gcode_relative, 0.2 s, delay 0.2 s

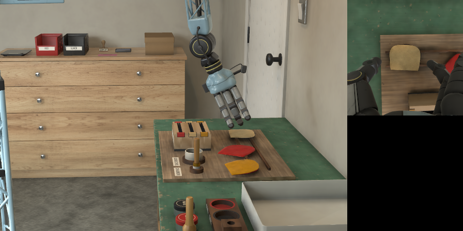R 738 -243 93, 41 -19 -89, -41 -91 0, 114, tips 0 -72 177, 30 123 159, 0 66 179, -30 123 159. Camera -202 -1860 569, 38 89 -25, 92 -40 0

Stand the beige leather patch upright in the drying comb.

G91 G1 X1.6 Y-0.9 Z-16.1 A0.0 B0.0 C0.0 S115.8
